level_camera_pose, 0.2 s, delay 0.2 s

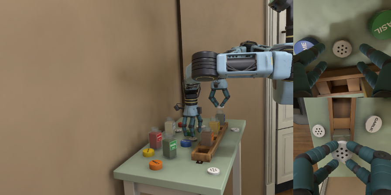R 367 281 1298, 0 100 0, -90 0 44, 12, tips 20 -13 129, 19 15 130, -19 14 129, -19 -14 129. L 193 375 1152, 0 100 0, 59 0 81, 56, tips 19 36 131, 19 -36 131, -19 -36 131, -19 36 131. Base. Camera 420, -1 17 99, 100 7 0
R592570575500600500410500544012t500500500i500500500m500500500r500500500 L548594538500600500559500581056t500500500i500500500m500500500r500500500 B500500500

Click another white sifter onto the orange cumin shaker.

R592571575500600500410500544000t499510496i500482492m500482492r500519491 L548596538500600500559500581047t500495501i500505500m500505500r500495500
